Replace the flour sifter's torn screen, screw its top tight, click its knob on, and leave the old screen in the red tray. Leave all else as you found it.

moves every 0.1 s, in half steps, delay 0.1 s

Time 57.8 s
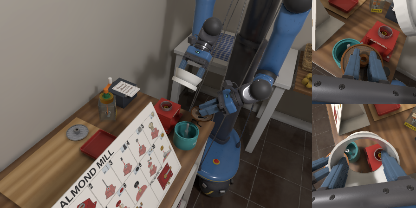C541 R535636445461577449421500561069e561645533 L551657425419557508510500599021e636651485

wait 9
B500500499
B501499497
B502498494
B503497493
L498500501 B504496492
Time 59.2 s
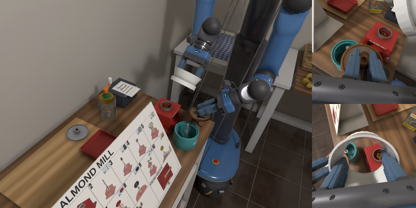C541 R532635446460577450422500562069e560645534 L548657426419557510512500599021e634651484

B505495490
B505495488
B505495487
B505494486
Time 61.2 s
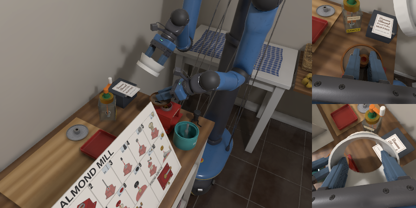C541 R497635469450577459437500578069e543645548 L508657446423557527533500594021e604651485

R500500500 B502498495
B501499496
hold
B501499499
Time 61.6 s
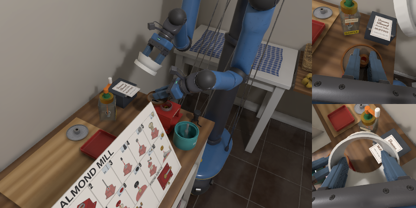C541 R495636471450577460438500578069e542645549 L505657447423558528534500594021e603651485

B501499498
B502498496
B503497494
B504496492
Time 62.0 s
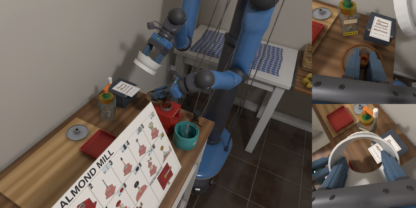C541 R493636472449577461439500579069e541645550 L504657448423557529535500594021e601651485

B504496490
B505495488
B505495487
B506494486
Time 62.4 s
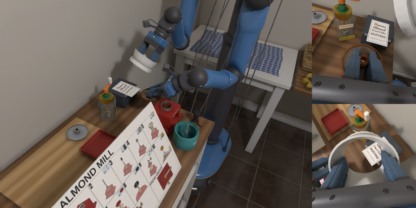C541 R488636477448577462442500581069e539645553 L497657453424557531539500592021e596651486

B506494485
B507493484
B507493483
B507493483
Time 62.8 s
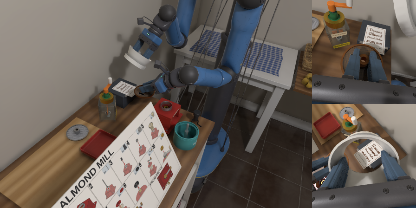C541 R481636483446577465446500584069e535645557 L489657459426557535543500590021e590651487

B506493483
B506493484
B506493484
B506493485
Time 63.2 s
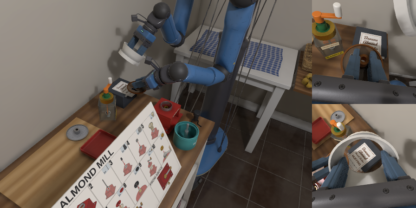C541 R474636491444577468450500587069e532645562 L481657466428557539548500588021e583651489

B506494486
B506495488
B505496489
B504496491
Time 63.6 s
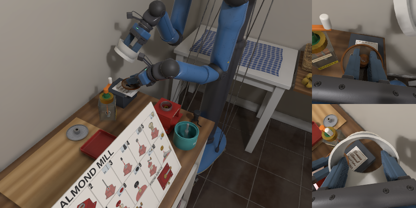C541 R469636497443577470454500589069e530645565 L475657471430558542551500586021e578651490

B503497493
B502498495
B501499497
hold
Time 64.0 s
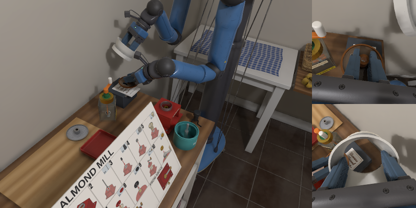C541 R467636499443577471455500589069e529645567 L472657474430558543553500585021e575651491

hold
hold
hold
hold
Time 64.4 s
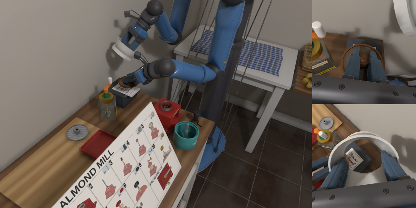C541 R467636499443577471455500589069e529645567 L473657474430557543553500585021e576651491

hold
L517494476500482500500
L532488447500462500500
L533486418500446500500
L527488395500438500500
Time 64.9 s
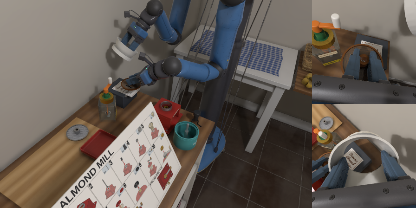C541 R467636499443577471455500589069e529645567 L478655463422558524529500596021e581650496

L510490384500442500500
L489496383500448500500
L475506383500454500500
L465516386500460500500
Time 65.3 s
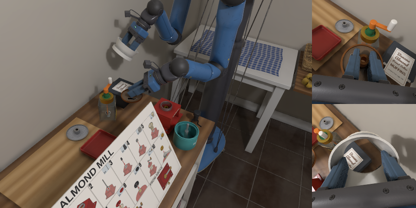C541 R467636499443577471455500589069e529645567 L477654437419557492490499599021e578650494

L459528393498466499500
L453540402498472499500
L445550414500478500500
L443558424500484500500
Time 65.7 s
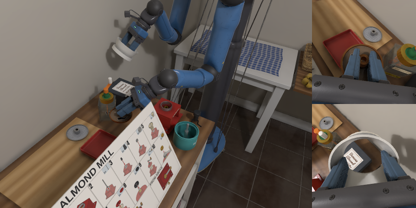C541 R467636499443577471455500589069e529645567 L466663416422558475469499595021e567650484

L441564429498486499500
L444562434498488499500
L456548450500492500500
L470532467500494500500
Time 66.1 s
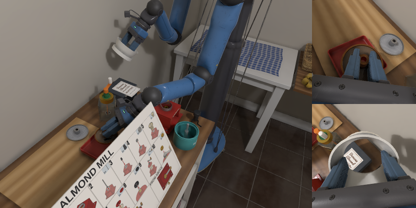C541 R467636499443577471455500589069e529645567 L455676401425558468461500592021e557648475

L483514485
L495502496
hold
hold
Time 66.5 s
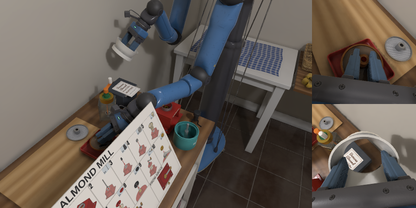C541 R467636499443577471455500589069e529645567 L453678399425557467459500591021e555647473

hold
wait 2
L499500502
hold
hold
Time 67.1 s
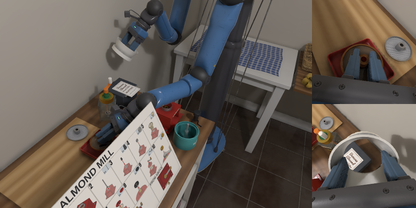C541 R467636499443577471455500589069e529645567 L453678400425558467460500591021e555647473

hold
hold
hold
L500498500
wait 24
L501516498
L501532498
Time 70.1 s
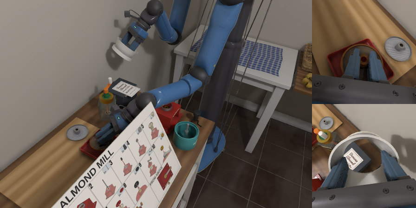C541 R467636499443577471455500589069e529645567 L452678399425558467460500591021e555647473

L499534498
L499530498500500500522
L500516500
L502504501
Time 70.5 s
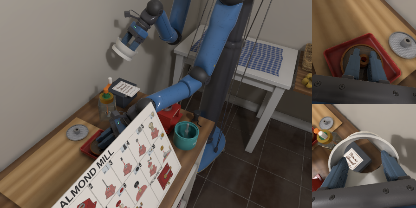C541 R467636499443577471455500589069e529645567 L452685399425558467460500591021e555647473

hold
hold
hold
hold
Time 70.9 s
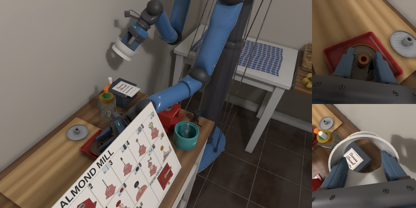C541 R467636499443577471455500589069e529645567 L452686399425558467460500591043e555647473

hold
L505472505500502500500
L504446514500508500500
L480454528501526498500
L447474541501546498500
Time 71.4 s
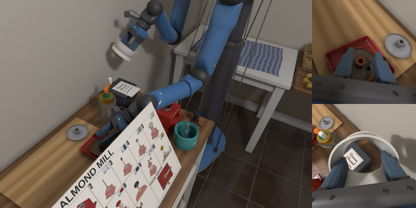C541 R467635499443577471455500589069e529645567 L451678402423558474468500595043e555647472

L418488554501564496500
L405498563501574496500
L421500553501564498500
L446498537501546498500
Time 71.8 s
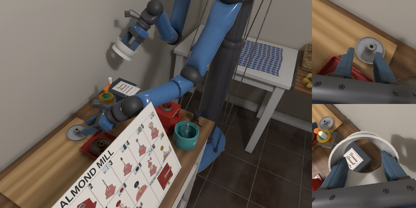C541 R467636499443577471455500589069e529645567 L433677414421560514517500599043e539639459

L473496522500524500500
hold
hold
L502500499500500500500
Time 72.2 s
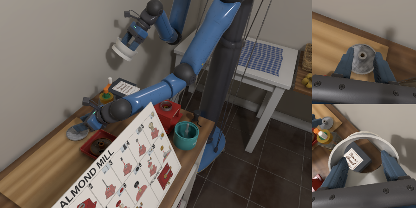C541 R467636499443577471455500589069e529645567 L430676417423560522527500596043e535636456

hold
L498502499
L491512502
L484524506
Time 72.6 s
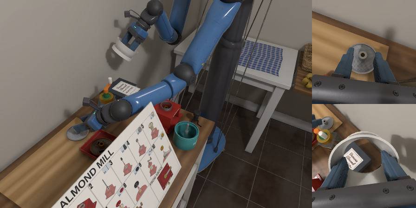C541 R467636499443577471455500589069e529645567 L429678417423560522528500596043e534635456

L479532507
L480534505
L482530505
L484526506
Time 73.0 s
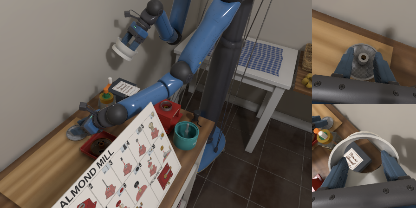C541 R467636499443577471455500589069e529645567 L424685418423560522528500596043e530632454

L491516504
hold
L502500501501500498500
L502500501501500498460
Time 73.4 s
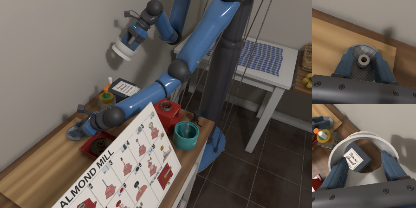C541 R467636499443577471455500589069e529645567 L423687419423560522528500596043e529631454

L500498500500500500460
L500498500500500500460
L500500500500500500462
hold
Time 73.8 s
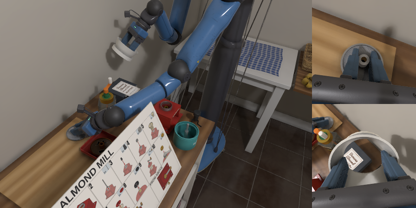C541 R467636499443577471455500589069e529645567 L423687419423560522528500596021e528631454

hold
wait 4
L502470501500498500500
L507440498500496500500
L521422491500486500500
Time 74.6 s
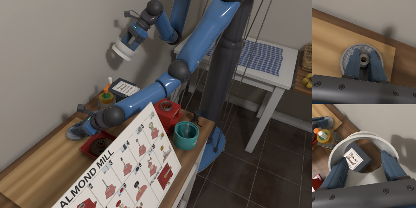C541 R467636499443577471455500589069e529645567 L423683419423561521527500596021e531633455

L539414488500476500500
L558412487499468502500
L570416488499464502500
L581428502500468500500
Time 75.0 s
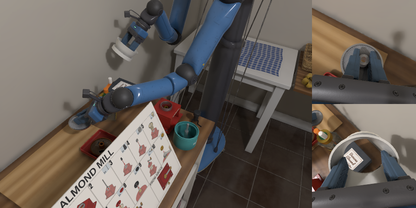C541 R467636499443577471455500589069e529645567 L433664416421560505507500600021e543642464

L589442517500476500500
L593460532500484500500
L595472547500492500500
L591482561500502500500
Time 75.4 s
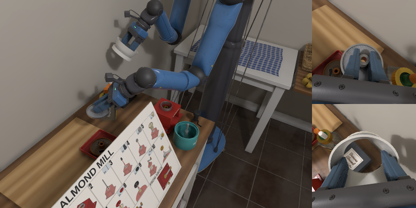C541 R467636499443577471455500589069e529645567 L453652421421560492490500599021e558648476

L586492572500510500500
L576500586502522501500
L562506596502532501500
L544514608500544500500
